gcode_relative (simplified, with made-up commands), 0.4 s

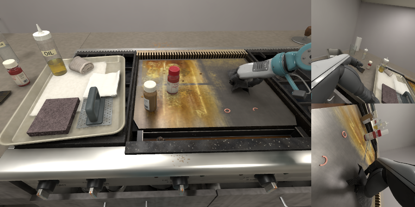R 581 -440 17, 43 -23 -87, 54 84 5, 17, tips 15 25 125, 15 71 126, 6 43 73. L 424 390 234, 46 -72 -52, -85 -53 -2, 96, tips 15 12 123, 21 -106 124, 4 -106 125. Camera 204 -21 377, 69 -18 -70, -25 -97 0

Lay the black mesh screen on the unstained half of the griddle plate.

T1 G91 G1 X0.1 Y0.0 Z-0.3 A0.0 B0.0 C0.0 S21.4
T1 M100 (thumb) -1.0 -8.7 1.3
T1 M100 (index) -0.1 9.4 0.3
T1 M100 (middle) -0.4 1.8 6.8
